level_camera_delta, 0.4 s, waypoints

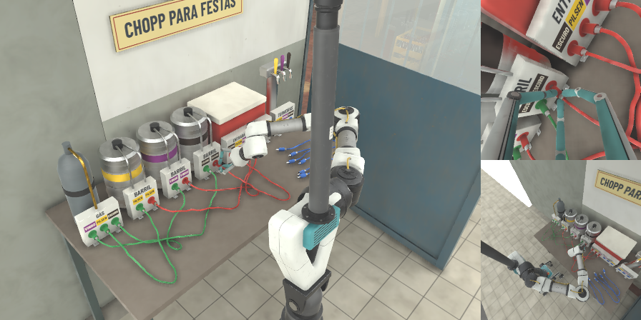R -75 1117 1413, -50 71 50, 50 70 -51, 11, tips 0 -15 197, 9 4 198, -9 5 198. Base. Camera 1973, 0 61 79, 100 -1 0

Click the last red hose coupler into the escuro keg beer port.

R496502504503503507489t500500500i488497496m512496496 B500500500
